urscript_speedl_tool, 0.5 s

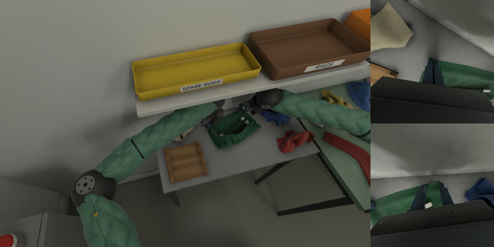R 273 715 525, -18 89 41, 92 0 40, 33. L 95 735 436, -1 100 0, 88 0 48, 2. Base. Camera 748, -2 85 52, 100 3 0

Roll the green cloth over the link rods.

speedl(in_tool([0.001, 0.001, 0.021, 0.00, 0.00, 0.00]), a=5) # right
rq_move(179) # right
speedl(in_tool([0.000, 0.000, 0.000, 0.00, 0.00, 0.00]), a=5) # left
rq_move(255) # left
set_base([0.000, 0.000, 0.000])
